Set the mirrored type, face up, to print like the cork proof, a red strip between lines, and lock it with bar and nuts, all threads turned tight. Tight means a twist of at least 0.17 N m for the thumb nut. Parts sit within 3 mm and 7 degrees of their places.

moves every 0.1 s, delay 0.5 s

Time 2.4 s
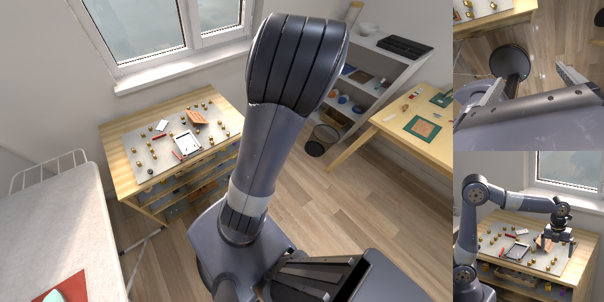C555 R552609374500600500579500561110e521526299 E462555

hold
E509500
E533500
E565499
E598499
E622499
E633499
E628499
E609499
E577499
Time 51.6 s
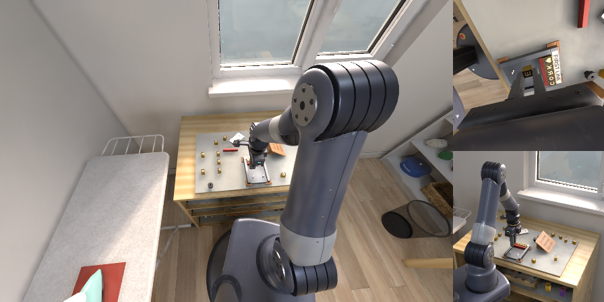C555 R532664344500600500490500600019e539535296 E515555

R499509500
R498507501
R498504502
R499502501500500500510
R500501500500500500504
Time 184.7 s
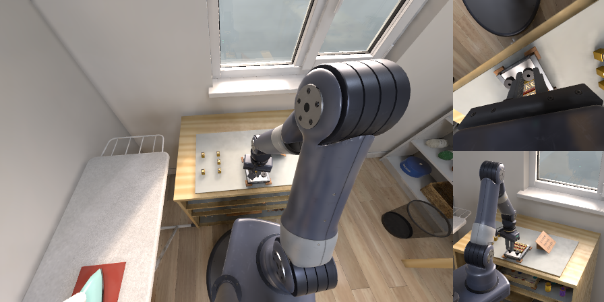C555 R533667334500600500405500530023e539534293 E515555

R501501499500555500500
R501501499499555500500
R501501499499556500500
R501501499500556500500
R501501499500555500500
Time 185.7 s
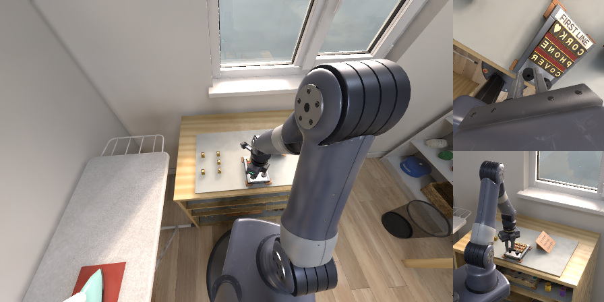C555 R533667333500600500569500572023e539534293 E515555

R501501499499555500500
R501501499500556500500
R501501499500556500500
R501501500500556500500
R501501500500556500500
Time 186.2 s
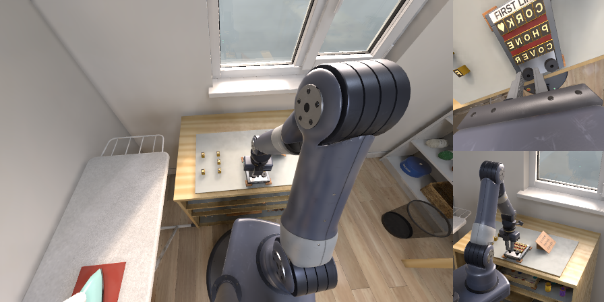C555 R533667333500600500598500479023e539534294 E515555

R501501500500556500500
R501501500500555500500
R501501500500555500500
R501501499500556500500
R501501499500555500500
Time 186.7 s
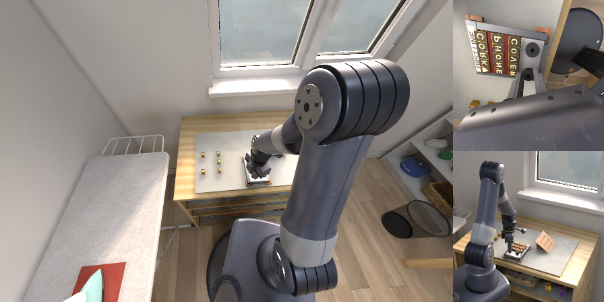C555 R533667334500600500532500405023e539534294 E515555

R501501499500553500500
R501501499500544500500
R501501499500532500500
R501501499500518500500
hold
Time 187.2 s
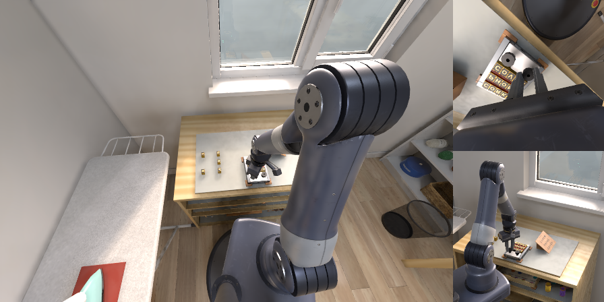C555 R533668334500600500436500423023e539534294 E515555

hold
R501501499500500500510
R501501499500500500507
hold
hold
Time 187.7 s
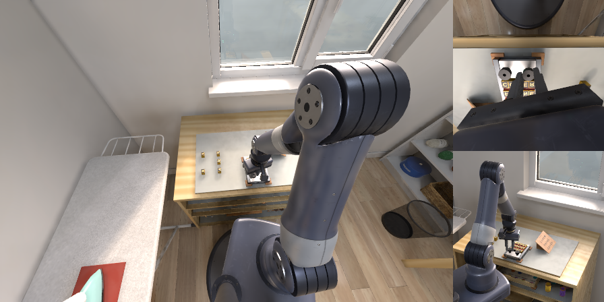C555 R533668334500600500407500463023e539534294 E515555

R500499500500497500500
R500499500500482500500
R501498500500464500500
R501498499500453500500
R501499499500448500500
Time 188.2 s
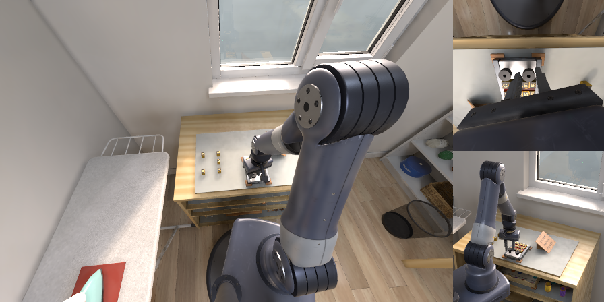C555 R533668333500600500407500463030e539534294 E515555

R500500499500445500500
R500500500500445500500
R500500500500445500500
R501500499500445500500
R501499499500445500500
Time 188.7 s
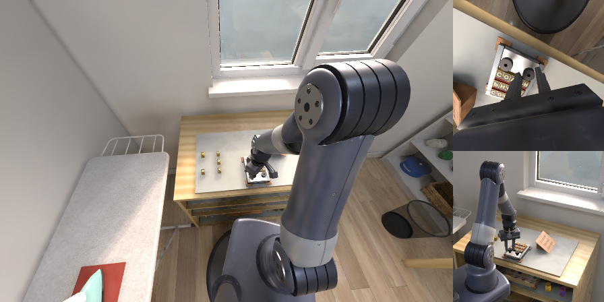C555 R533667333500600500449500414030e539534294 E515555

R501499499500445501500
R500500499500445501500
R501500500500445500500
R501500500500444500500
R500499499500446500500
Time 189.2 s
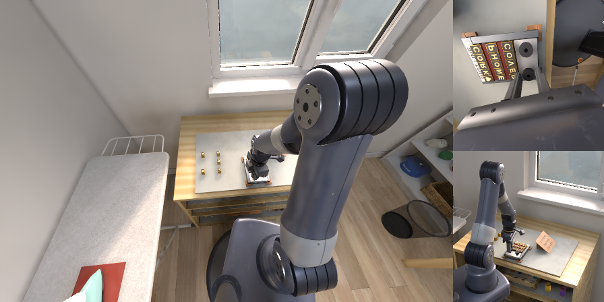C555 R533667333501600500548500412030e539534294 E515555

R500499499500446500500
R501500499500445500500
R501500500500445500500
R501500500500445500500
R500499499500445501500
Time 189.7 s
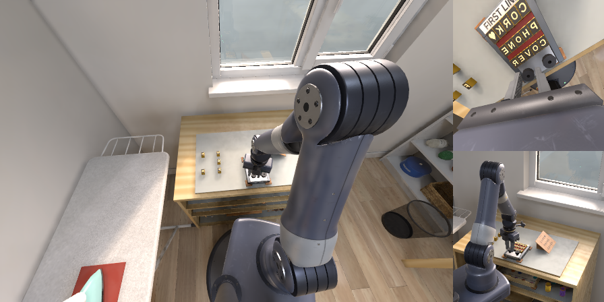C555 R533667333500600500600500497030e539534294 E515555

R500499499500445501500
R501500499500445500500
R501500500501445500500
R500499500501445500500
R500499499500445500500
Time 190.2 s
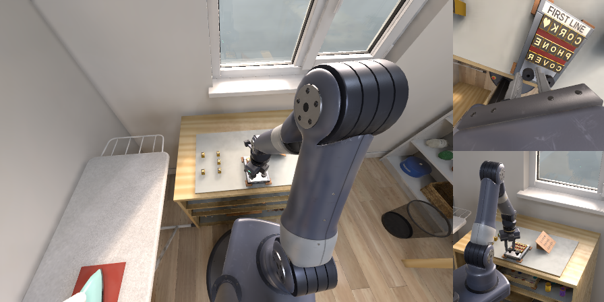C555 R533668334500600500554500584030e539534294 E515555

R501500499500446500500
R501500500500447500500
R501500499500456500500
R500499499500468500488
R500499499500483500500
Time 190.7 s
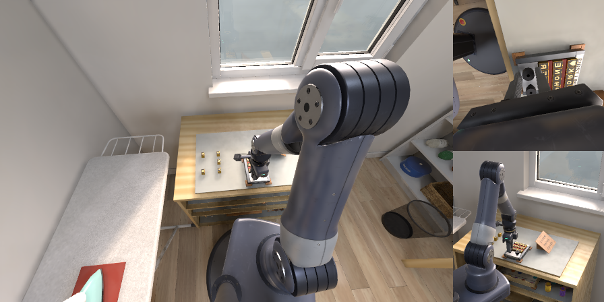C555 R533667333500600500456500590030e539534294 E515555

hold
hold
R501500500500503500500
R501500500500519500493
R501500500500536500504
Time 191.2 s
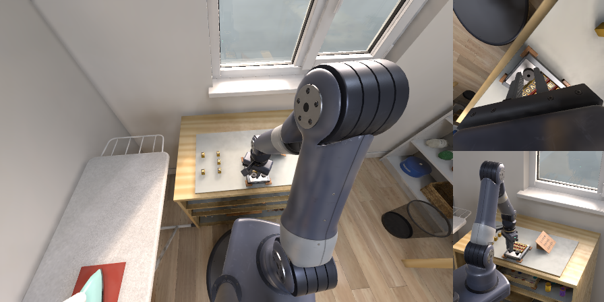C555 R533667333500600500408500540023e539534294 E515555

R501500500500547500500
R501500500500552500500
R501500500500554500500
R501500500500555500500
R501500500500555500500
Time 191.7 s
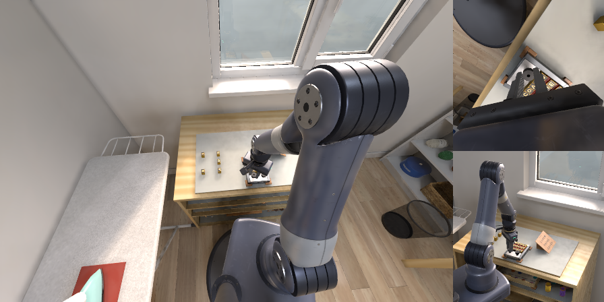C555 R533667334500600500423500563022e539534294 E515555

R501500499500555500500
R501500499500555500500
R501500499500555500500
R501500499500555500500
R501500499500555500500
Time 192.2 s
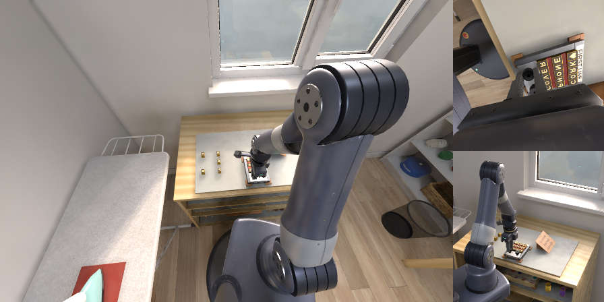C555 R533668334500600500512500599023e539534294 E515555

R501500499500555500500
R501500499499555500500
R501500499499555500500
R501500499500555500500
R501500499500556500500
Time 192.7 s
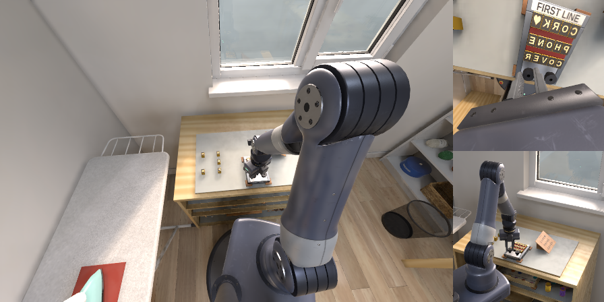C555 R533668333500600500592500540023e539534293 E515555

R501500499500555500500
R501500499500555500500
R501500499499555500500
R501500499499555500500
R501500499500555500500
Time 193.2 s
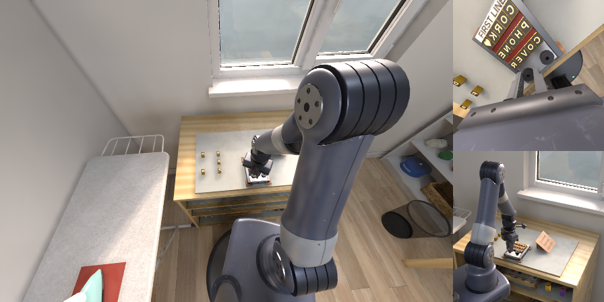C555 R533668333500600500581500442023e539534294 E515555

R501500499500554500500
R501500499500555500500
R501500500499555500500
R501500500499553500500
R501500500500544499500
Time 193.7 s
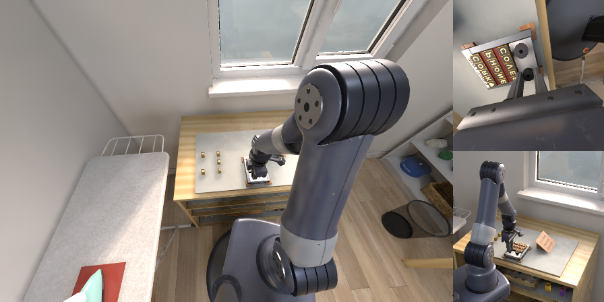C555 R533668333500600500491500400023e539534294 E515555

R501500500500531499500
R501500500500517500500
hold
hold
R501500500500500500510
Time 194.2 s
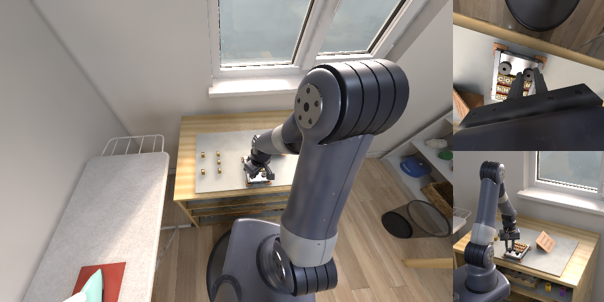C555 R533668333500600500414500450023e539534294 E515555

R501500500500500500507
hold
R500500499
R500500499500496500500
R500499499500481500500
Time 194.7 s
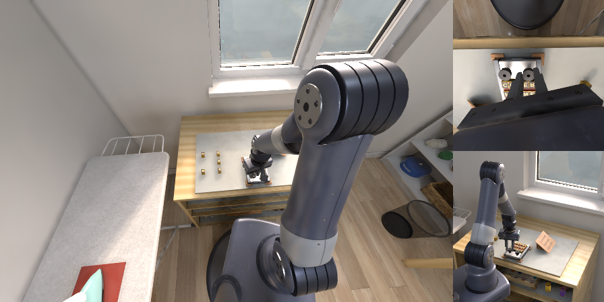C555 R533668334500600500407500464026e539534294 E515555

R501499499501465500500
R501499499501453500500
R500499500500447500500
R500499500500445500500
R501500500500445500500
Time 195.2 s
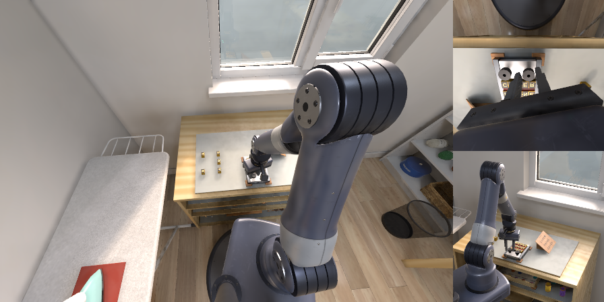C555 R533668333500600499412500453030e539534294 E515555

R501500499500445500500
R500500499500445500500
R500499499500445501500
R501499500500445501500
R501500500500445500500
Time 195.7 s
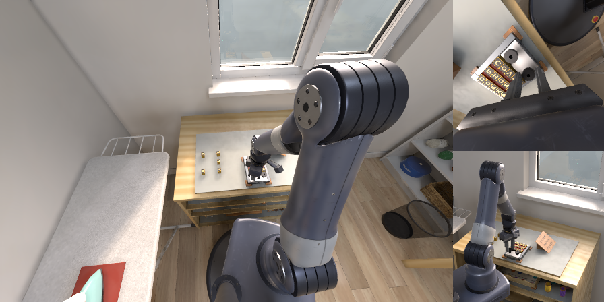C555 R533668334500600500488500401030e539534294 E515555

R501500500500445500500
R500499499500444500500
R500499499500445500500
R500500499500445500500
R501500500500445500500
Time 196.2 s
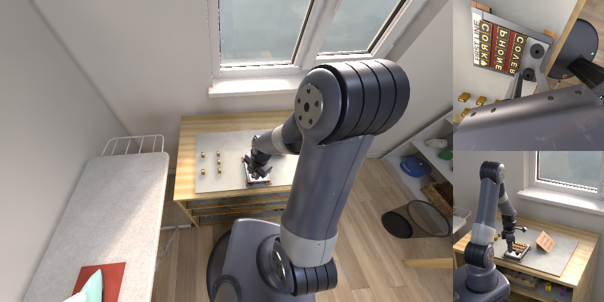C555 R533668334500600500579500439030e539534294 E515555

R501500499500445500500
R501500499500445500500
R501499499500445500500
R501499500500445500500
R500500500500445500500
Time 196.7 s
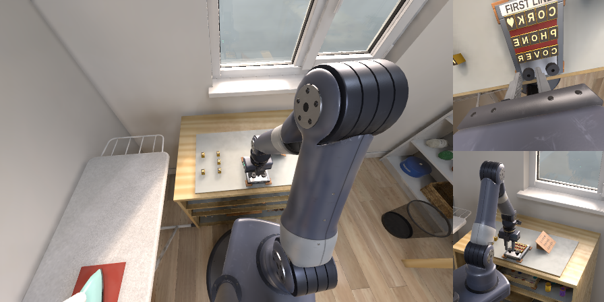C555 R533668334500600500593500537030e539534294 E515555

R500500499500445500500
R500499499500445501500
R501499499500445501500
R501500500500445500500
R501500500501447500500
